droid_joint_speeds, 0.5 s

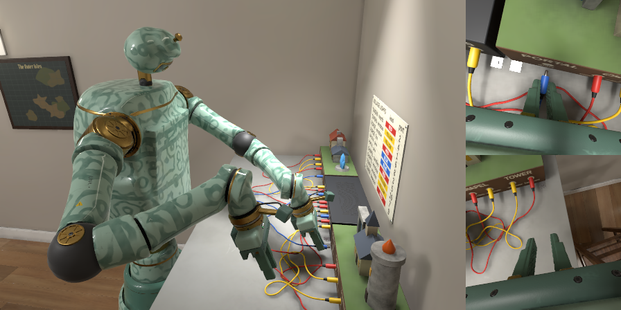R joints 51 67 -46 122 92 -102 79, 465 -333 166, 35 -1 -94, -1 -100 0, 24. L joints 68 -9 -78 51 61 -85 87, 590 -69 44, 42 -1 -91, -1 -100 1, 11. Torso joints 336. Base. Camera 514 -872 641, -20 91 -36, 98 20 -5

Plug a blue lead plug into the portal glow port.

[0.00, 0.00, 0.00, 0.00, 0.00, 0.00, 0.00, 0.78, 0.03, -0.07, 0.02, -0.20, -0.01, 0.11, -0.13, 1.00, 0.000, 0.000, 0.000, 0.000]
